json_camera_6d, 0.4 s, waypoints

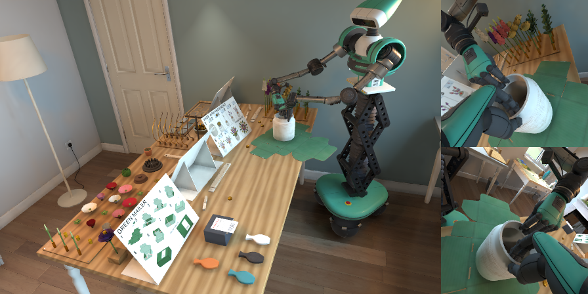R 433 -247 2328, 8 87 49, 24 46 -86, 3, tips 14 40 124, 24 57 125, 6 57 125, -10 43 56, -22 42 51. L 463 -189 2222, 9 86 50, 23 47 -85, 3, tips 16 -37 124, 22 -55 126, 7 -55 125, -10 -43 56, -22 -42 51. Base. Camera 1152, -9 -86 -50
{"right": {"position": [0.433, -0.247, 2.328], "rotation": [0.967, -0.187, 0.172, 0.241, 0.458, -0.856], "gripper": 0.003, "thumb": [0.014, 0.040, 0.124], "index": [0.024, 0.057, 0.125], "middle": [0.006, 0.057, 0.125], "ring": [-0.010, 0.043, 0.056], "little": [-0.022, 0.042, 0.051]}, "left": {"position": [0.463, -0.189, 2.222], "rotation": [0.969, -0.194, 0.154, 0.229, 0.471, -0.852], "gripper": 0.003, "thumb": [0.016, -0.037, 0.124], "index": [0.022, -0.055, 0.126], "middle": [0.007, -0.055, 0.125], "ring": [-0.010, -0.043, 0.056], "little": [-0.022, -0.042, 0.051]}, "base": [0.000, 0.000, 0.000]}

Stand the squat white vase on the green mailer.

{"right": {"position": [0.435, -0.241, 2.329], "rotation": [0.968, -0.183, 0.173, 0.240, 0.459, -0.856], "gripper": 0.000, "thumb": [0.022, 0.078, 0.102], "index": [0.021, 0.043, 0.119], "middle": [0.005, 0.036, 0.113], "ring": [-0.011, 0.043, 0.056], "little": [-0.021, 0.041, 0.051]}, "left": {"position": [0.464, -0.184, 2.226], "rotation": [0.969, -0.193, 0.155, 0.229, 0.471, -0.852], "gripper": 0.000, "thumb": [0.019, -0.074, 0.103], "index": [0.019, -0.034, 0.115], "middle": [0.005, -0.040, 0.117], "ring": [-0.010, -0.043, 0.056], "little": [-0.021, -0.041, 0.052]}, "base": [0.000, 0.000, 0.000]}
